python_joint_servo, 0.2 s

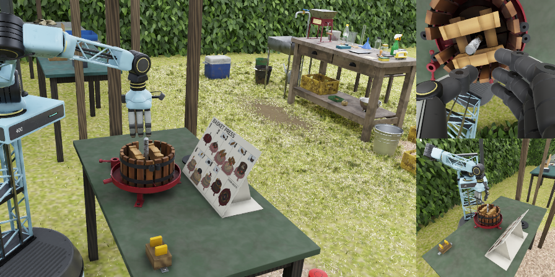R joints 47 57 85 116 120 -68 -56, 616 122 287, 1 8 -100, 48 -88 -6, 21, tips 0 -23 175, 30 21 178, 0 20 178, -30 21 178. Torso joints 534. Base. Camera 1347 -1261 909, -28 88 -38, 94 33 6
arm.servo_j([0.825, 0.999, 1.492, 2.030, 2.095, -1.190, -0.975])
arm.gripper.move(0.021)
arm.move_thumb(0.000, -0.023, 0.175)
arm.move_index(0.030, 0.021, 0.178)
arm.move_middle(0.000, 0.020, 0.178)
arm.move_ring(-0.030, 0.021, 0.178)
torso.move(0.534)
base.move(0.000, 0.000, 0.000)

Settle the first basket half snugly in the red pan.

arm.servo_j([0.774, 1.016, 1.491, 1.994, 2.069, -1.240, -1.112])
arm.move_thumb(0.000, -0.024, 0.175)
arm.move_index(0.030, 0.020, 0.178)
arm.move_ring(-0.030, 0.020, 0.178)
